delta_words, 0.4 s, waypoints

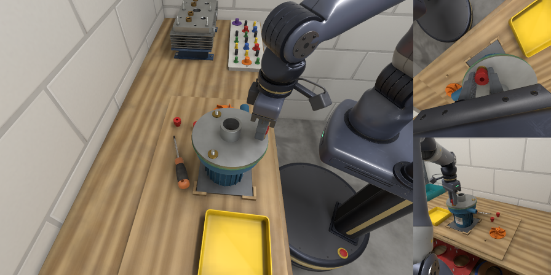R 127 382 325, 0 100 -1, -41 -1 -91, 25. Base. Camera 596, 0 78 62, 100 0 0

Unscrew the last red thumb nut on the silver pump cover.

R right 1 down 1 ccw 56 close 25 B500500500
